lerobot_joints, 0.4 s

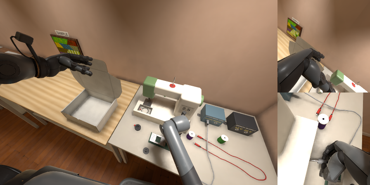R joints -3 4 -28 103 2 -95 153, 458 -103 27, 40 51 -76, -43 -64 -64, 1, tips 17 32 107, 25 56 109, 6 45 63, -14 43 56. L joints -30 66 47 127 -87 52 -111, 454 289 475, 40 -78 -47, -84 -52 15, 96, tips 17 13 122, 29 -106 123, 6 -107 125, -18 -107 121. Torso joints 727. Base. Camera 128 17 722, 67 14 -73, 21 -98 0
{"right_j1.pos": -3.0, "right_j2.pos": 3.9, "right_j3.pos": -28.2, "right_j4.pos": 103.1, "right_j5.pos": 1.6, "right_j6.pos": -94.9, "right_j7.pos": 153.3, "right_grip.pos": 1, "right_thumb_x.pos": 17.0, "right_thumb_y.pos": 32.4, "right_thumb_z.pos": 107.1, "right_index_x.pos": 24.7, "right_index_y.pos": 55.6, "right_index_z.pos": 108.8, "right_middle_x.pos": 5.6, "right_middle_y.pos": 44.7, "right_middle_z.pos": 63.3, "right_ring_x.pos": -13.6, "right_ring_y.pos": 42.9, "right_ring_z.pos": 56.3, "left_j1.pos": -30.5, "left_j2.pos": 65.5, "left_j3.pos": 46.6, "left_j4.pos": 127.5, "left_j5.pos": -87.1, "left_j6.pos": 52.3, "left_j7.pos": -110.6, "left_grip.pos": 100, "left_thumb_x.pos": 16.9, "left_thumb_y.pos": 12.6, "left_thumb_z.pos": 122.0, "left_index_x.pos": 29.1, "left_index_y.pos": -106.0, "left_index_z.pos": 123.5, "left_middle_x.pos": 5.6, "left_middle_y.pos": -106.9, "left_middle_z.pos": 124.6, "left_ring_x.pos": -18.0, "left_ring_y.pos": -107.0, "left_ring_z.pos": 121.0, "t1.pos": 726.6, "forward.pos": 0.0, "left.pos": 0.0, "turn_left.pos": 0.0}

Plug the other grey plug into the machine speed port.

{"right_j1.pos": 1.4, "right_j2.pos": 0.9, "right_j3.pos": -24.6, "right_j4.pos": 98.6, "right_j5.pos": 3.4, "right_j6.pos": -99.4, "right_j7.pos": 156.3, "right_grip.pos": 0, "right_thumb_x.pos": 20.8, "right_thumb_y.pos": 44.6, "right_thumb_z.pos": 102.0, "right_index_x.pos": 23.7, "right_index_y.pos": 44.5, "right_index_z.pos": 102.6, "right_middle_x.pos": 5.6, "right_middle_y.pos": 44.2, "right_middle_z.pos": 63.7, "right_ring_x.pos": -13.4, "right_ring_y.pos": 42.4, "right_ring_z.pos": 56.1, "left_j1.pos": -30.4, "left_j2.pos": 65.7, "left_j3.pos": 46.5, "left_j4.pos": 127.5, "left_j5.pos": -87.2, "left_j6.pos": 52.2, "left_j7.pos": -110.5, "left_grip.pos": 100, "left_thumb_x.pos": 16.8, "left_thumb_y.pos": 12.6, "left_thumb_z.pos": 122.0, "left_index_x.pos": 29.1, "left_index_y.pos": -105.9, "left_index_z.pos": 123.5, "left_middle_x.pos": 5.6, "left_middle_y.pos": -106.9, "left_middle_z.pos": 124.6, "left_ring_x.pos": -18.0, "left_ring_y.pos": -107.0, "left_ring_z.pos": 121.0, "t1.pos": 726.6, "forward.pos": -0.1, "left.pos": 0.0, "turn_left.pos": 0.0}
